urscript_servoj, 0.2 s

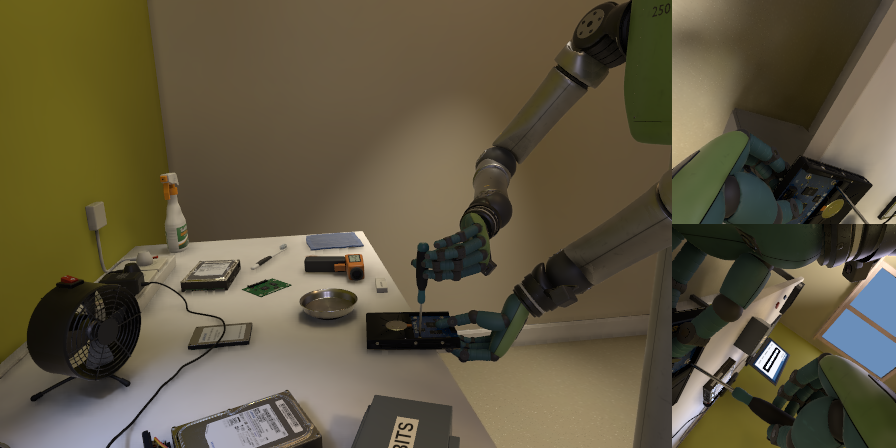R joints 26 30 -62 98 -38 -17 -12, 572 -4 135, 99 4 -13, -5 100 -7, 13, tips 14 30 126, 21 58 124, 4 58 123, -12 66 122, -27 70 109. L joints 63 15 -126 87 -9 -52 -80, 527 -25 4, 84 -54 -6, -4 -18 98, 10, tips 16 -30 126, 22 -57 124, 4 -54 122, -12 -53 120, -28 -62 109. Camera 878 607 373, -25 -94 -24, -96 27 -4
servoj([0.4567, 0.5163, -1.0876, 1.7149, -0.6663, -0.2991, -0.2036]) # right
rq_move(221) # right
set_thumb([0.014, 0.030, 0.126]) # right
set_index([0.021, 0.058, 0.124]) # right
set_middle([0.004, 0.058, 0.123]) # right
set_ring([-0.012, 0.066, 0.122]) # right
set_little([-0.027, 0.070, 0.109]) # right
servoj([1.0940, 0.2570, -2.1946, 1.5265, -0.1486, -0.9004, -1.3972]) # left
rq_move(228) # left
set_thumb([0.016, -0.030, 0.126]) # left
set_index([0.022, -0.057, 0.124]) # left
set_middle([0.004, -0.054, 0.122]) # left
set_ring([-0.012, -0.053, 0.120]) # left
set_little([-0.028, -0.062, 0.109]) # left

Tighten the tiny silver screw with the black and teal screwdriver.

servoj([0.5212, 0.5828, -1.1080, 1.6650, -0.6301, -0.0529, -0.1786]) # right
rq_move(255) # right
set_thumb([0.017, 0.059, 0.115]) # right
set_index([0.020, 0.046, 0.120]) # right
set_middle([0.005, 0.047, 0.118]) # right
set_ring([-0.012, 0.065, 0.122]) # right
servoj([1.0920, 0.2553, -2.1955, 1.5224, -0.1478, -0.9000, -1.3974]) # left
rq_move(255) # left
set_thumb([0.015, -0.052, 0.120]) # left
set_index([0.021, -0.048, 0.121]) # left
set_middle([0.005, -0.049, 0.119]) # left
set_little([-0.027, -0.063, 0.109]) # left
